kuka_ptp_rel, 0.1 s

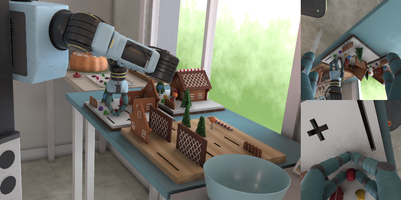R joints 62 39 -82 108 -113 87 118, 415 -111 857, 0 1 -100, -64 77 1, 0, tips 19 -6 131, 19 7 131, -19 15 131, -19 -15 131. L joints 116 83 -111 124 -66 66 51, 414 220 1057, 16 -51 -85, 97 25 2, 112, tips 19 66 131, 19 -66 131, -19 -66 131, -19 66 131. Torso joints 720. Base. Camera -769 -978 1352, 82 49 -29, 53 -85 6

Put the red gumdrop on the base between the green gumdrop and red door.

R: GRIP(18.4)
R: SET_thumb({thumb_x 0.0, thumb_y -6.9, thumb_z 0.4})
R: SET_index({index_x 0.0, index_y 7.1, index_z 0.4})
R: SET_middle({middle_x 0.0, middle_y 5.1, middle_z 0.5})
R: SET_ring({ring_x 0.0, ring_y -5.5, ring_z 0.5})
